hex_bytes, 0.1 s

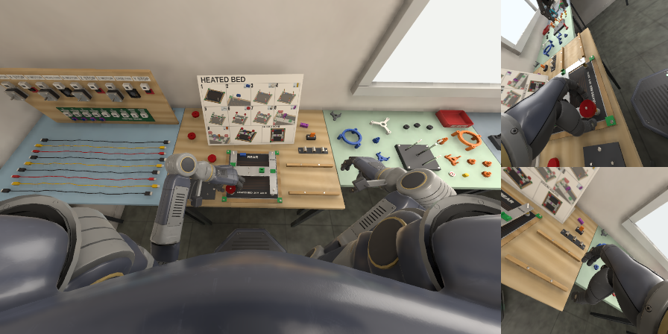R 340 532 227, 0 100 0, 0 0 100, 67, tips 15 5 124, 24 87 125, 6 88 125, -10 40 66, -21 40 59. L -79 622 225, 0 100 1, -98 0 -17, 46, tips 18 -16 124, 24 -77 125, 6 -76 125, -10 -40 60, -22 -40 54. Base. Head 0 63. Camera 685, 0 89 45, 100 0 0

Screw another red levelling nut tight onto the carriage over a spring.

8008008008008008004D08008008008008008008008008008008008008008008007FD8057AF8008008008897F28058008008008008057F48008007FC8117FA7F4803800800800800800
